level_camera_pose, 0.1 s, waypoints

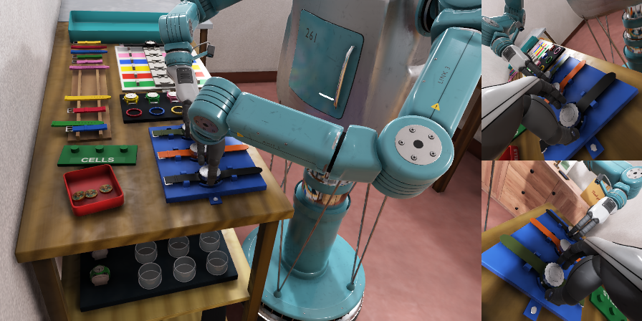R -77 460 785, 0 100 0, 27 0 -96, 52, tips 14 14 124, 24 81 126, 6 79 125. L -18 457 614, 0 100 0, 22 0 -97, 52, tips 16 -13 124, 23 -82 125, 6 -80 125. Base. Camera 1297, 6 57 82, 99 -11 0
R481615446500600500527500404052t500500500i500500500m500500500 L495614403500600500522500403052t500500500i500500500m500500500 B500500500

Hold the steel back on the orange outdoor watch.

R481613446500600499528500404052t501500500i500499500 L495612403500600500523500403052t499500500i500501500
